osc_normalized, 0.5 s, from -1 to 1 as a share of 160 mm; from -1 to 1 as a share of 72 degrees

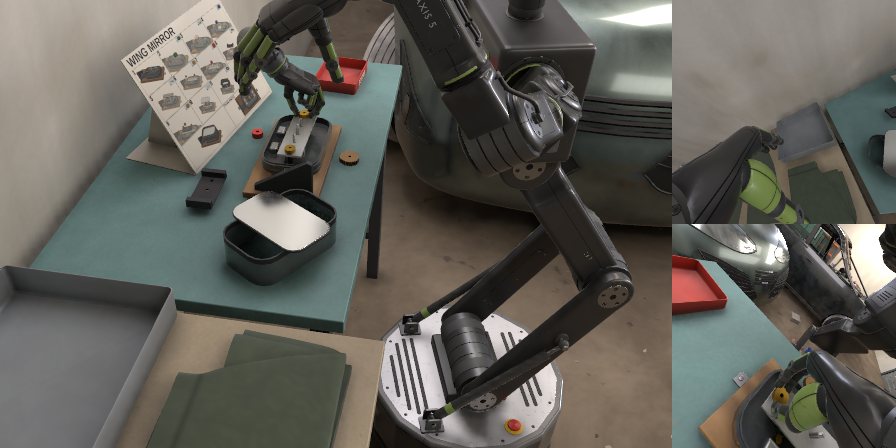R 417 -307 896, -1 -1 -100, -100 0 1, 17, tips 16 32 124, 24 63 125, 6 64 125, -10 43 56, -22 42 51. L 460 381 1352, 0 0 -100, -100 0 0, 96, tips 15 12 123, 21 -106 124, 4 -106 125, -13 -107 122, -28 -104 102. Base. Camera 480 1217 1791, -7 -77 -63, -100 9 1

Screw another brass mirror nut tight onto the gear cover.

[-0.012, -0.004, -0.007, -0.004, -0.001, -0.777, 0.94, -0.008, -0.100, 0.039, 0.011, 0.049, 0.014, 0.002, 0.055, 0.021, 0.000, 0.000, 0.000, 0.000, 0.000, 0.000, -0.002, -0.004, 0.002, 0.000, 0.000, 0.000, -1.00, 0.000, 0.000, 0.000, 0.000, 0.000, 0.000, 0.000, 0.000, 0.000, 0.000, 0.000, 0.000, 0.000, 0.000, 0.000, 0.000, 0.000, 0.000]
